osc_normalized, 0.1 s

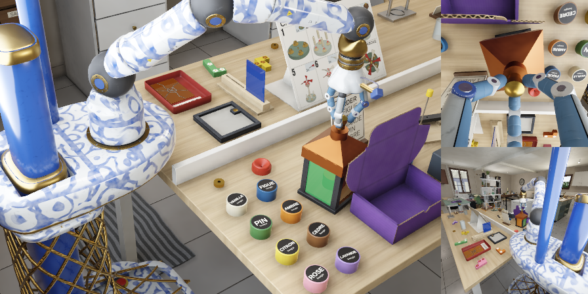R 491 -357 247, 2 0 -100, -86 51 -1, 26, tips 0 -21 147, 19 11 147, -17 10 147. Base. Camera -476 -1129 1043, 49 64 -60, 80 -60 2

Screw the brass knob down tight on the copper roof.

[0.000, 0.000, 0.000, 0.000, 0.000, 0.000, 0.90, 0.000, 0.053, -0.034, -0.055, -0.037, -0.045, 0.058, -0.032, -0.044, 0.000, 0.000, 0.000]
